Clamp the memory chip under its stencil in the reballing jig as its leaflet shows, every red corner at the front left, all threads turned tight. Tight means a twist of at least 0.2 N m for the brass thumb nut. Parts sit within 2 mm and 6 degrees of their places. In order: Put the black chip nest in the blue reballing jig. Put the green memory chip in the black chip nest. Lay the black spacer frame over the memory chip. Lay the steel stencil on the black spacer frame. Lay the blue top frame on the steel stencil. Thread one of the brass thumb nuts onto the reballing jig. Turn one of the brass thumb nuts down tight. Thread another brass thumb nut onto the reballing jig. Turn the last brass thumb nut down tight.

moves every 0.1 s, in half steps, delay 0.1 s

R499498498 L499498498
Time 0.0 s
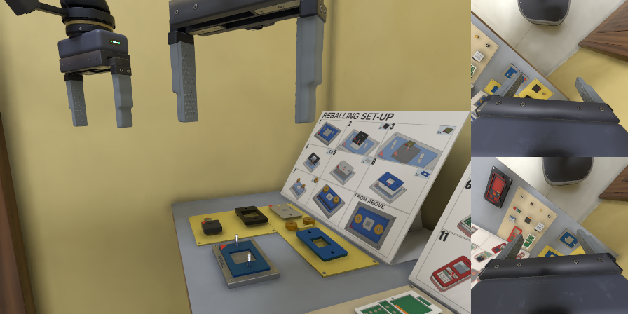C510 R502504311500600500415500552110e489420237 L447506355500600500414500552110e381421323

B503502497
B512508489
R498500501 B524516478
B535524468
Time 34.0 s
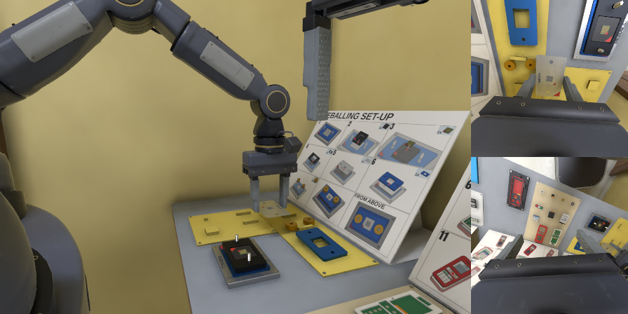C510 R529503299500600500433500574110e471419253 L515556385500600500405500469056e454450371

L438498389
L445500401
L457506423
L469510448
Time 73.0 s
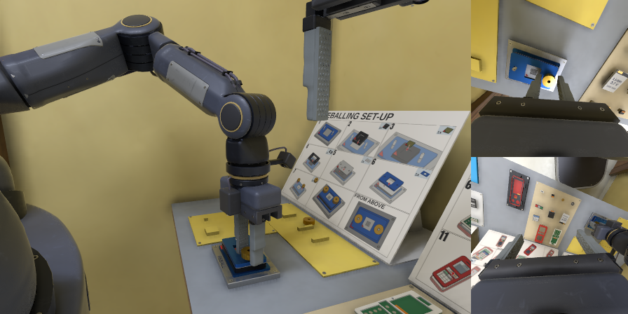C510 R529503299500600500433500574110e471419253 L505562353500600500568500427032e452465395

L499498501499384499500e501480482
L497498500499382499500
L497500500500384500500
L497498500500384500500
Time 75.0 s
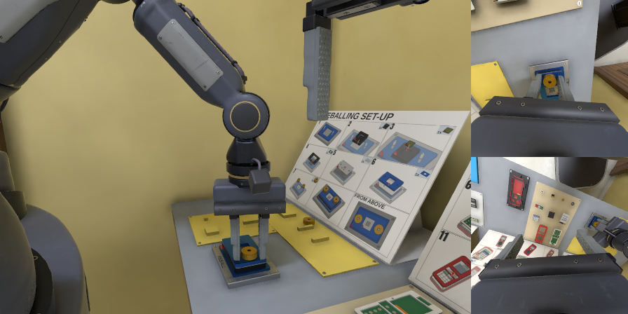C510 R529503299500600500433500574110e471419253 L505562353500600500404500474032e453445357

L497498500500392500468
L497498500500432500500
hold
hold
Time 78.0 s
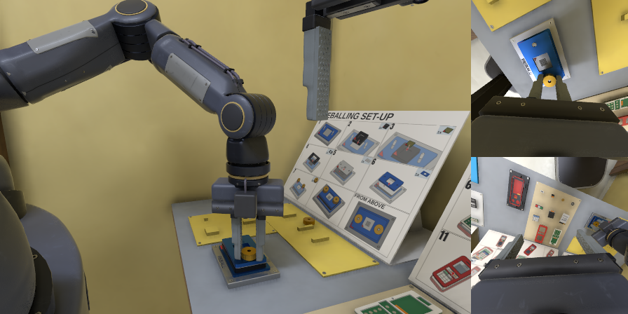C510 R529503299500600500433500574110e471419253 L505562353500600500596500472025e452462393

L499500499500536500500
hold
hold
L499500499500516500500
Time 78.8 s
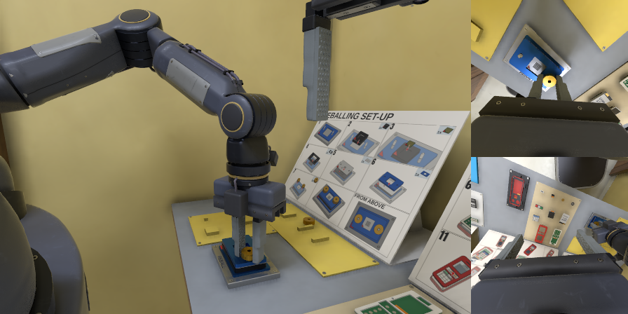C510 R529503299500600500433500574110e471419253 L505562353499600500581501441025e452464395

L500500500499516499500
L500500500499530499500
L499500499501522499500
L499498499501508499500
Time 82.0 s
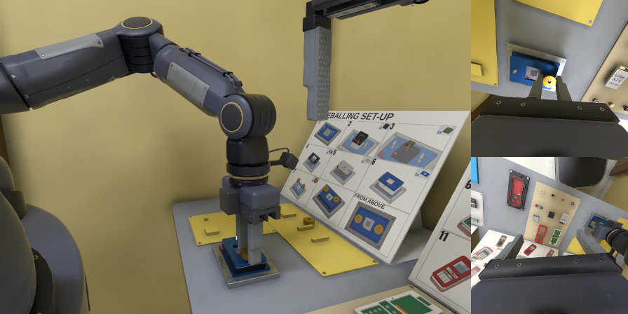C510 R529503299500600500433500574110e471419253 L505562353499600500543500410025e452467397

hold
hold
L499498499499510499500
L499498499499518499500
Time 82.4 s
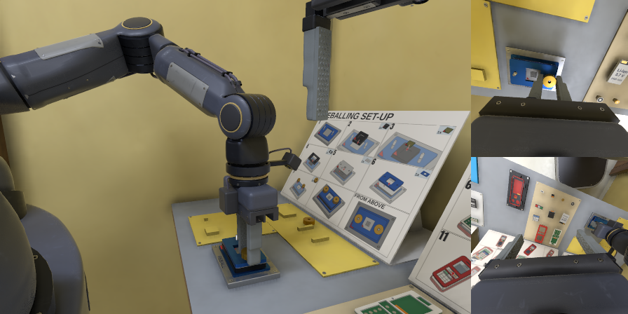C510 R529503299500600500433500574110e471419253 L505562353500600501539501408025e452467397

L499498499500514500500
hold
L497498500500502500500
hold
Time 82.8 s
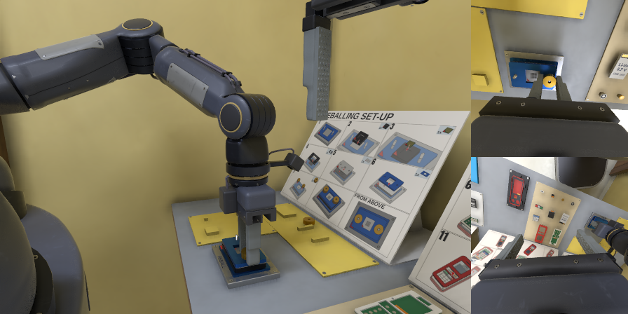C510 R529503299500600500433500574110e471419253 L505562353500600500531500405025e452467397

hold
L499498499500508500500
L499498499500518500500e500512508
L499498499500520500500
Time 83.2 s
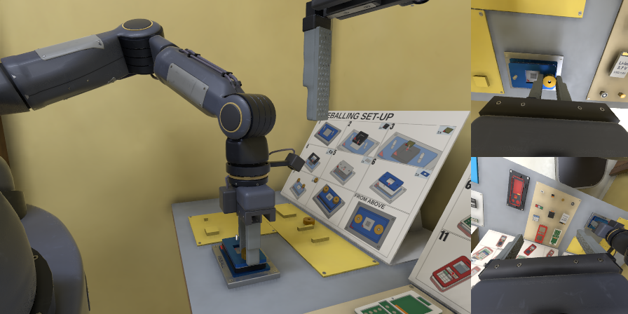C510 R529503299500600500433500574110e471419253 L505562353500600500525500403025e452468398

L499498499500516500500
L499498499500512500500
L497498500499510499500
hold
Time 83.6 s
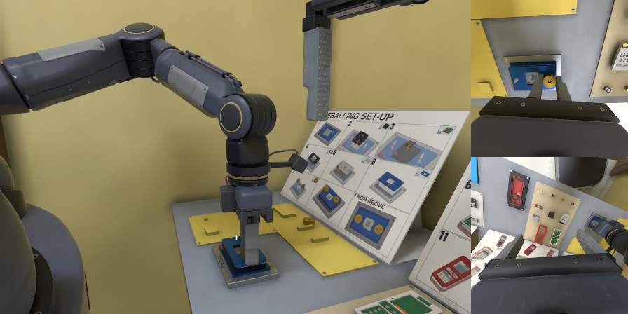C510 R529503299500600500433500574110e471419253 L505562353500600500517500401025e452469399

hold
L499498499500502500510
hold
hold
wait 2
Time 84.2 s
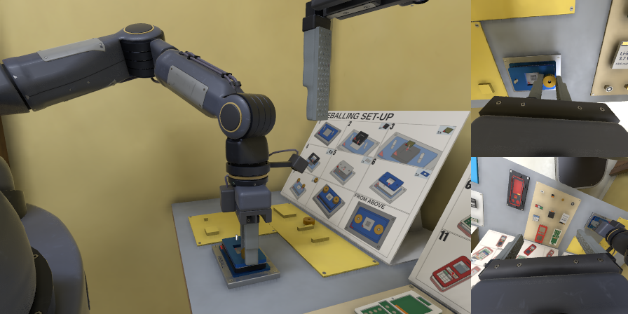C510 R529503299500600500433500574110e471419253 L505562353500600500516500401034e452469399

hold
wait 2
L496488502
L497476503
L502470507500496500500
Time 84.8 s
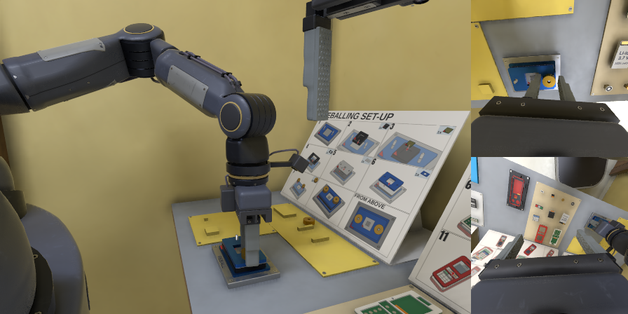C510 R529504299500600500433500574110e471419253 L505561353500600500516500401035e451468399

L509472514500490500500
L525484531500476500500
L542492552500460500500
L560500577500442500500
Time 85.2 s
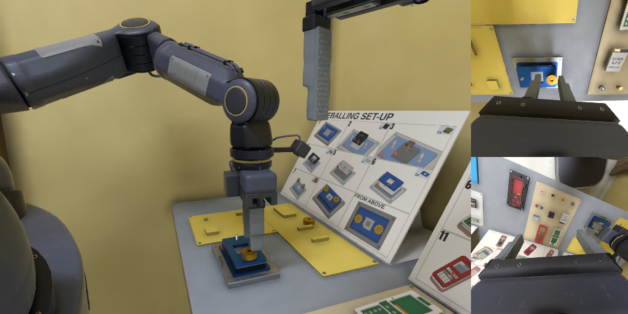C510 R529503299500600500433500574110e471419253 L509556357500600500528500404035e450467399

L574500594500428500500
L578498601500424500500
L581498601501422499500e529548486
L575500593501428499500
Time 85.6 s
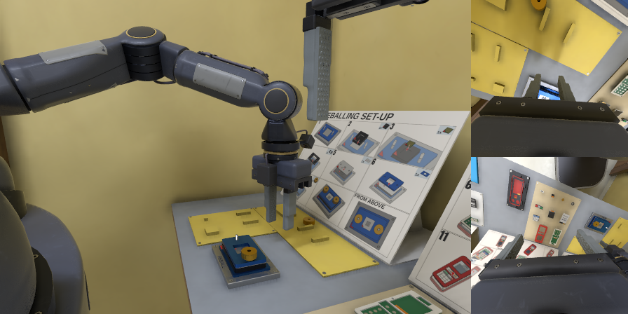C510 R529503299500600500433500574110e471419253 L525556377499600500572500430035e454474398

L569504585501434499500
L560510574501444499500
L546520559501456499500
L529524540501470499500
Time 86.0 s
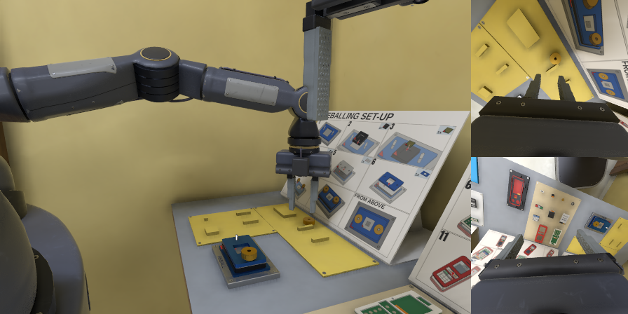C510 R529503299500600500433500574110e471419253 L539558394499600499595500469035e463488389

L512520519501486499500
L503510506501496499500
hold
hold
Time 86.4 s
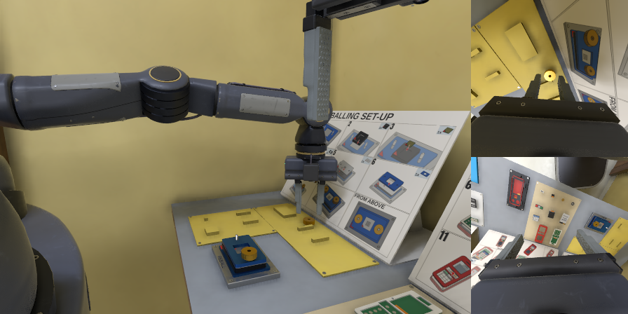C510 R529503299500600500433500574110e471419253 L542562398500600500598500479035e465493386

L497488500
L500480500500498500500
L511482500500490500500
L513490498500488500500
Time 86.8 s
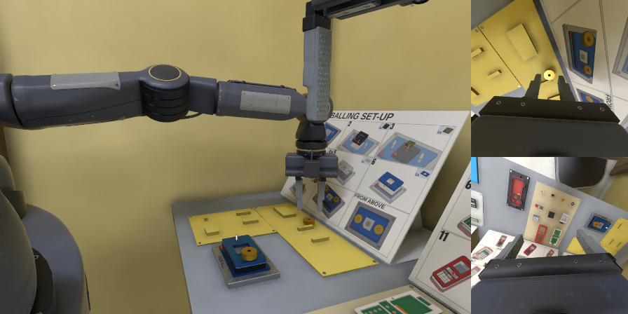C510 R529503299500600500433500574110e471419253 L543559398500600500598500481035e466494382

L506498497500492500500
hold
hold
hold
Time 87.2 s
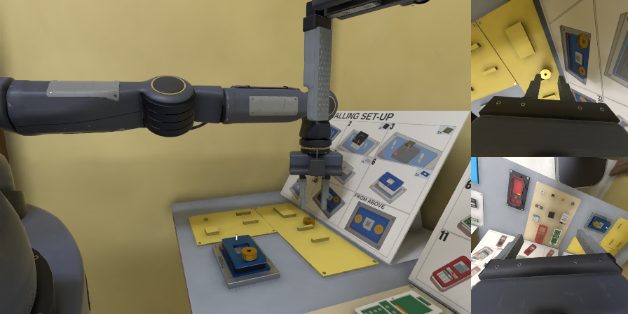C510 R529503299500600500433500574110e471419253 L544559398500600500599500485035e469498376

hold
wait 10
L493502499500492500500e487478532
L486508498500484500500e480464552
L484512499500482500500e481474545
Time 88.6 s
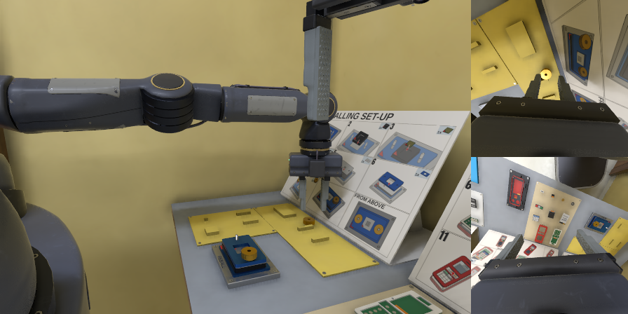C510 R529503299500600500433500574110e471418253 L543560398500600500600500490035e466494382

Re501504501 L486522498500484500500e488494527
L491522498
L493528499500496500500
L497516500
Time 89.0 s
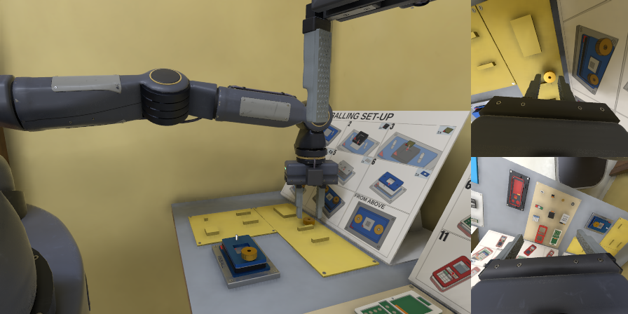C510 R529503299500600500433500574110e471419253 L542565398500600500600500498035e465494386

L496512499500500500486
hold
L497500500
hold
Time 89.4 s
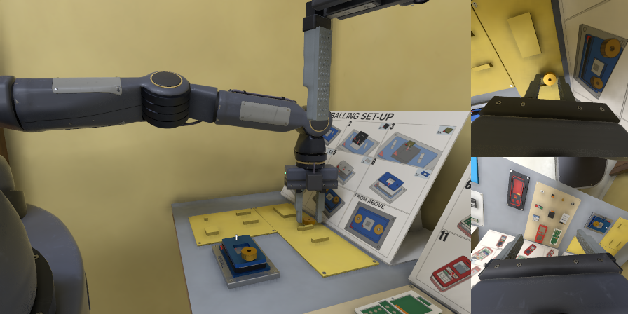C510 R529503299500600500433500574110e471419253 L542566398500600500600500498028e465495386

hold
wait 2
L497498500500500500494
hold
hold
